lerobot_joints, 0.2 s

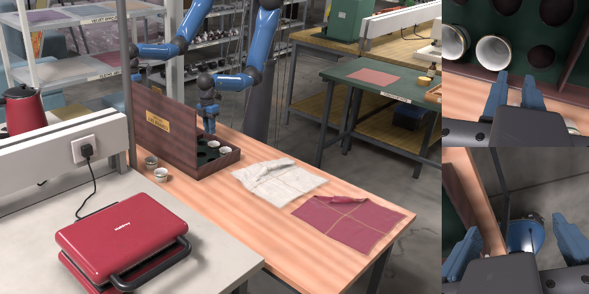R joints -10 36 67 0 -103 10, 634 -120 161, 0 0 -100, 0 -100 0, 94. L joints 4 10 95 -9 -105 -3, 491 283 95, -1 16 -99, 6 -99 -16, 22. Torso joints 775. Base. Camera 1583 1549 927, -59 -65 -48, -75 66 3
{"right_j1.pos": -9.8, "right_j2.pos": 36.2, "right_j3.pos": 66.9, "right_j4.pos": 0.0, "right_j5.pos": -103.2, "right_j6.pos": 9.8, "right_grip.pos": 100, "left_j1.pos": 4.4, "left_j2.pos": 9.7, "left_j3.pos": 95.5, "left_j4.pos": -9.5, "left_j5.pos": -105.0, "left_j6.pos": -3.1, "left_grip.pos": 23, "t1.pos": 775.4, "forward.pos": 0.0, "left.pos": 0.0, "turn_left.pos": 0.0}

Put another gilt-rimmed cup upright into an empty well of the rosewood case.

{"right_j1.pos": -9.8, "right_j2.pos": 36.2, "right_j3.pos": 67.0, "right_j4.pos": 0.0, "right_j5.pos": -103.2, "right_j6.pos": 9.8, "right_grip.pos": 100, "left_j1.pos": 3.7, "left_j2.pos": 4.8, "left_j3.pos": 104.8, "left_j4.pos": -3.3, "left_j5.pos": -110.0, "left_j6.pos": -1.6, "left_grip.pos": 30, "t1.pos": 775.3, "forward.pos": 0.0, "left.pos": 0.0, "turn_left.pos": 0.0}
